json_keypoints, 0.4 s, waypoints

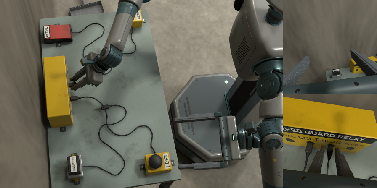R 822 43 60, 62 3 -78, 4 -100 0, 30. L 494 461 465, 98 -8 -19, -6 -100 8, 128. Base. Camera 718 761 1539, -11 -40 -91, -99 12 7
{"right": {"points": [746.9, 39.8, 154.2, 820.6, 68.1, 60.4, 822.6, 17.7, 60.3]}, "left": {"points": [376.6, 470.5, 487.9, 489.3, 387.6, 470.9, 498.8, 534.9, 459.8]}, "base": [0.0, 0.0, 0.000]}

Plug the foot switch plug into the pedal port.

{"right": {"points": [705.8, 29.2, 192.1, 777.0, 63.4, 96.8, 780.1, 3.0, 96.6]}, "left": {"points": [376.5, 470.6, 487.9, 489.2, 387.7, 470.8, 498.8, 535.0, 459.8]}, "base": [-0.2, 0.0, 0.000]}
